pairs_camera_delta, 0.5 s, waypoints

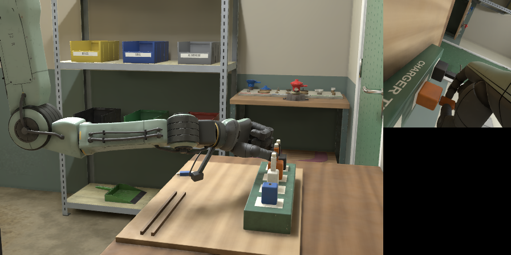R 216 63 1127, 95 29 -10, 17 -25 95, 4, tips 23 39 128, 25 70 131, 8 54 76, -14 51 68. Base. Camera 1201, 1 -98 -20

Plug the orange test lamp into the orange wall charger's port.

position x=-1 y=+9 z=+2 grip=-4 thumb thumb_x=+3 thumb_y=+12 thumb_z=-5 index index_x=+2 index_y=-12 index_z=-7 middle middle_x=+0 middle_y=-1 middle_z=+1 ring ring_x=+0 ring_y=-1 ring_z=+0 | base forward=+0 left=+0 turn_left=+0.0
